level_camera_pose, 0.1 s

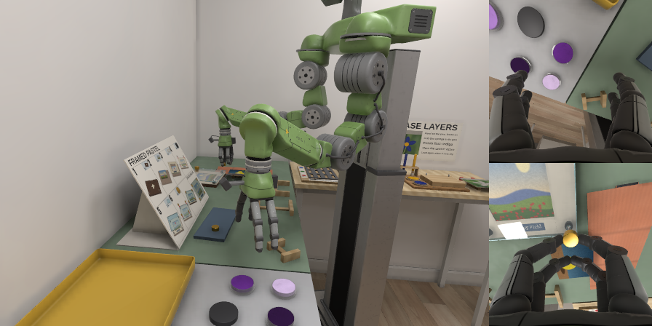R -77 403 1511, 8 100 -1, 21 0 98, 18, tips 18 -16 146, 18 18 146, -18 6 142, -18 -6 142. L 38 339 657, 0 100 0, -32 0 95, 126, tips 18 74 147, 18 -74 147, -18 -74 147, -18 74 147. Base. Camera 478, 1 26 97, 100 -4 0
R481601628508600499521500598018t500500500i500500500m500500500r500500500 L509585414500600500468500595126t500500500i500500500m500500500r500500500 B500500500

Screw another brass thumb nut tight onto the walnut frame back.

R480604627508600499521500598003t500511496i500483494m500495498r500505498
